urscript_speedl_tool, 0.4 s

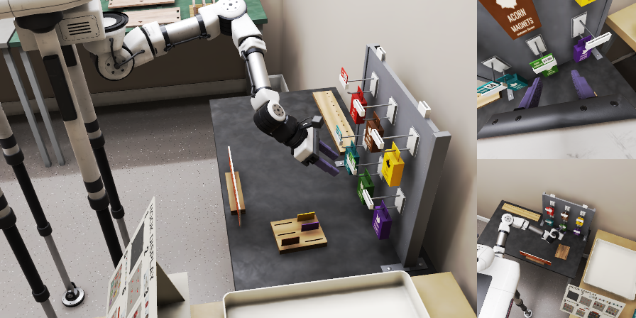R 217 842 1028, 76 64 -9, -13 1 -99, 58. Base. Camera 1769, -3 62 78, 100 5 0

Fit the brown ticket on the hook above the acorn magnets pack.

speedl(in_tool([-0.093, 0.047, -0.004, -0.53, 0.01, 0.45]), a=5)
rq_move(121)
set_base([0.000, 0.000, 0.000])
